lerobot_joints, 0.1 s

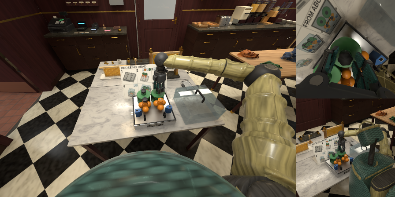R joints 96 45 86 110 94 88 130, 703 -145 189, 0 0 -100, -91 -41 0, 49. Torso joints 629. Base. Camera 130 -9 698, 68 -7 -73, -10 -100 0
{"j1.pos": 95.7, "j2.pos": 44.8, "j3.pos": 85.6, "j4.pos": 109.6, "j5.pos": 93.6, "j6.pos": 88.2, "j7.pos": 130.4, "grip.pos": 44, "t1.pos": 629.5, "forward.pos": 0.0, "left.pos": 0.0, "turn_left.pos": 0.0}

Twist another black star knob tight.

{"j1.pos": 95.3, "j2.pos": 44.9, "j3.pos": 86.0, "j4.pos": 109.6, "j5.pos": 93.5, "j6.pos": 88.4, "j7.pos": 106.6, "grip.pos": 44, "t1.pos": 629.3, "forward.pos": 0.0, "left.pos": 0.0, "turn_left.pos": 0.0}
